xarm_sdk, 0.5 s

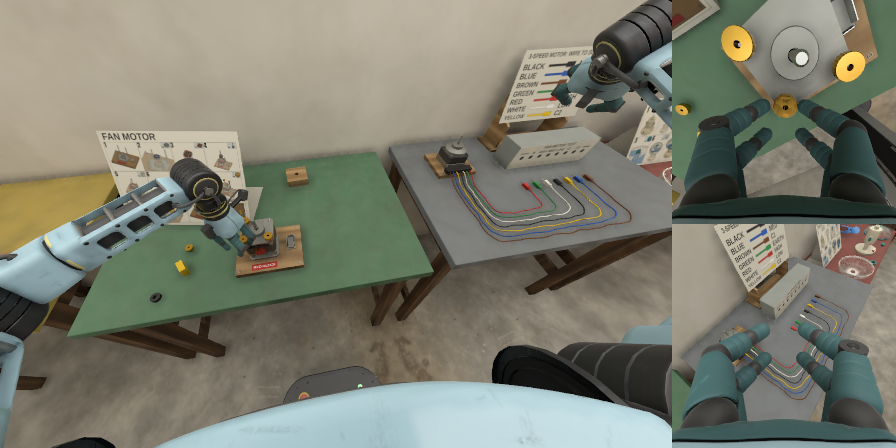R 523 -609 1239, 47 -67 -57, -82 -58 0, 28, tips 18 -22 131, 19 22 131, -19 22 131, -19 -23 131. L 486 188 940, 0 0 -100, -57 -82 0, 28, tips 18 22 131, 19 -22 131, -19 -21 131, -19 21 131. Base. Camera 127 -14 1445, 60 -10 -79, -17 -99 0
right.set_servo_cartesian([522.8, -609.1, 1239.3, 180.0, -55.1, -54.8])
right.set_gripper_position(215)
right.move_thumb(18.3, -22.1, 130.8)
right.move_index(18.6, 22.3, 131.2)
right.move_middle(-18.6, 22.2, 130.6)
right.move_ring(-18.6, -22.6, 130.8)
left.set_servo_cartesian([485.8, 187.8, 940.2, -180.0, 0.1, -34.8])
left.set_gripper_position(210)
left.move_thumb(18.3, 21.8, 130.6)
left.move_index(18.6, -22.0, 130.8)
left.move_middle(-18.6, -21.4, 130.6)
left.move_ring(-18.6, 21.3, 130.9)
base.move(0.0, 0.0, 0.0)

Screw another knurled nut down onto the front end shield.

right.set_servo_cartesian([522.8, -609.3, 1239.2, 180.0, -55.0, -54.8])
right.set_gripper_position(213)
right.move_thumb(18.3, -22.3, 130.9)
right.move_index(18.6, 22.2, 131.3)
right.move_middle(-18.6, 22.5, 130.7)
right.move_ring(-18.6, -21.8, 130.7)
left.set_servo_cartesian([482.8, 170.6, 939.6, -179.9, 0.2, 19.3])
left.set_gripper_position(211)
left.move_thumb(18.2, 21.8, 130.6)
left.move_index(18.6, -22.1, 130.7)
left.move_middle(-18.6, -22.0, 130.8)
left.move_ring(-18.6, 21.9, 131.0)
